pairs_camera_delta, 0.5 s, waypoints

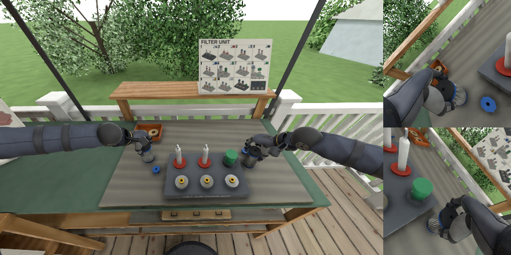R 282 120 578, 0 74 67, -46 -60 66, 46, tips 15 18 124, 24 78 125, 5 78 125, -10 40 60, -21 40 54. L -218 101 601, 1 74 67, -22 65 -72, 46, tips 15 -17 124, 24 -78 125, 6 -78 125, -10 -40 60, -21 -39 54. Base. Head 3 42. Camera 1410, 0 -74 -67

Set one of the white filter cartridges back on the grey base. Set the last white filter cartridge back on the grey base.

R: position x=-23 y=-67 z=-62 rotation rx=+0.1 ry=-11.2 rz=-10.1 grip=-15 thumb thumb_x=+4 thumb_y=+38 thumb_z=-13 index index_x=-3 index_y=-23 index_z=-5 middle middle_x=+1 middle_y=-20 middle_z=-6 ring ring_x=+0 ring_y=+1 ring_z=-3 little little_x=+0 little_y=+2 little_z=-3 | L: position x=+28 y=-55 z=-60 rotation rx=+0.1 ry=+0.0 rz=+0.0 grip=-15 thumb thumb_x=+3 thumb_y=-36 thumb_z=-11 index index_x=-2 index_y=+21 index_z=-4 middle middle_x=-1 middle_y=+19 middle_z=-6 ring ring_x=+0 ring_y=-1 ring_z=-3 little little_x=+0 little_y=-1 little_z=-2 | base forward=+0 left=+0 turn_left=+0.0
